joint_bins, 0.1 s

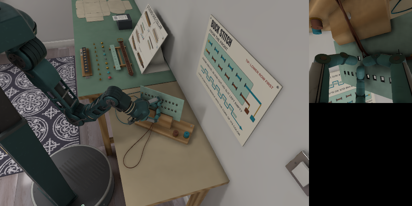R joints 68 16 125 5 -93 -77, 369 -412 145, 87 -30 -38, 49 63 60, 15, tips 0 -16 136, 13 7 135, -14 8 136. Torso joints 581. Base. Camera -194 -753 889, 56 37 -74, 59 -81 4

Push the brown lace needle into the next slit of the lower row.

128 128 128 128 128 128 33 128 128 128 128 128 128 128 128 128 128 128 128 128
